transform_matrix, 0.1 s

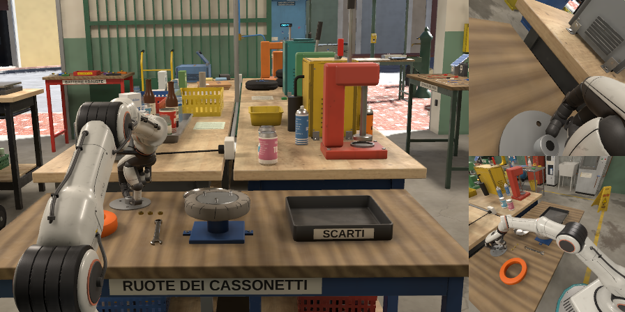R 703 501 4, 1 4 -100, 46 89 5, 17, tips 24 40 154, 25 92 157, 9 64 89, -14 61 80, -31 60 72. Base. Camera -445 -710 523, 80 56 -22, 57 -82 -2
matrix: -0.890 0.455 0.014 0.703 0.455 0.889 0.043 0.501 0.007 0.045 -0.999 0.004; gripper: 0.017; thumb: 0.024 0.040 0.154; index: 0.025 0.092 0.157; middle: 0.009 0.064 0.089; ring: -0.014 0.061 0.080; little: -0.031 0.060 0.072
base: 0.000 0.000 0.000

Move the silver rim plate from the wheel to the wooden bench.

matrix: -0.890 0.455 0.015 0.703 0.456 0.889 0.044 0.501 0.007 0.046 -0.999 0.017; gripper: 0.033; thumb: 0.021 0.027 0.163; index: 0.022 0.106 0.163; middle: 0.009 0.063 0.097; ring: -0.014 0.059 0.085; little: -0.031 0.059 0.077
